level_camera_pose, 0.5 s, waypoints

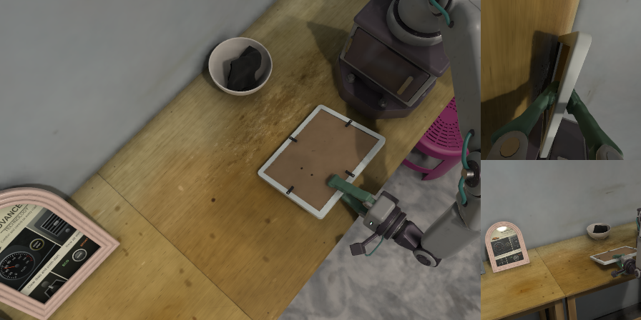R 197 785 214, -73 19 65, -14 -98 13, 3. Camera 841, 0 95 32, 100 0 0
R549696304427519565486402513003

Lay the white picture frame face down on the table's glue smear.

R550700303427519565486402513000
